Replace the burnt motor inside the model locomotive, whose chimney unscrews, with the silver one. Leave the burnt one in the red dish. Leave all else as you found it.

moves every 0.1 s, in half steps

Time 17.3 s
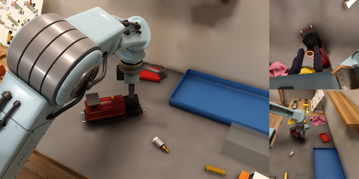C537 R501617397500600500503500400028e476541324

R497500497500520500500
R496500494500540500500
R493500495500570500500
R488500502500594500500
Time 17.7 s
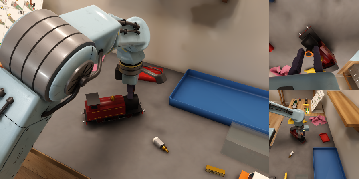C537 R500617397500600500482500402028e473539324

R487498506500604500500
R490500509501606498500
R494500510501604498500
R494500510500606500500e483496517
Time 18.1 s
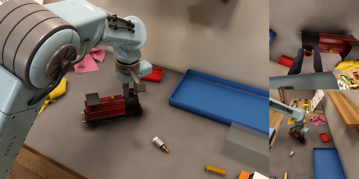C537 R498617398500600500418500443028e467537328

R497498512500606500500e487498516
R499498513500604500500
R501500513501606498500
R504500510501608498500
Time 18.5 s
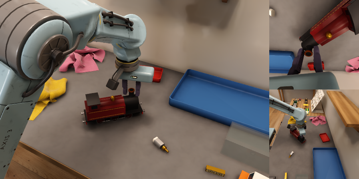C537 R498617401500600500404500529028e463536332

R506500511500608500500
R509500510500608500500
R510502508500610500500
R511500504500610500500
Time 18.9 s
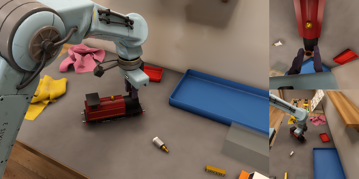C537 R499617403500600500457500590028e460537337

R512500503500610500500
R513500501500610500500e493504512
R512500496500608500500
R513500494500606500500
